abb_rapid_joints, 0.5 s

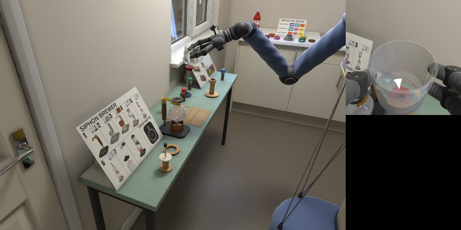R joints 29 16 -23 118 -50 -64 153, 860 2 400, 81 37 -45, 42 -91 1, 71, tips 0 -49 176, 15 44 178, -15 45 178. Torso joints 819. Base. Camera 423 1225 775, 36 -79 -50, -91 -41 0
MoveAbsJ [29.2,15.8,-22.5,118.1,-49.7,-64.1,153.3], vmax, fine, tool0;
g_MoveTo 71.3;
Set_thumb [0.0,-49.2,176.3];
Set_index [15.2,44.0,178.2];
Set_middle [-15.2,45.3,178.0];
Set_torso [819.2];
Set_base [0.0,0.0,0.0];

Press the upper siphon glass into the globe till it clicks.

MoveAbsJ [35.3,7.0,-26.7,110.2,-58.0,-64.5,156.4], vmax, fine, tool0;
g_MoveTo 56.5;
Set_thumb [0.0,-22.3,171.3];
Set_index [15.2,23.4,174.8];
Set_middle [-15.2,24.7,174.8];
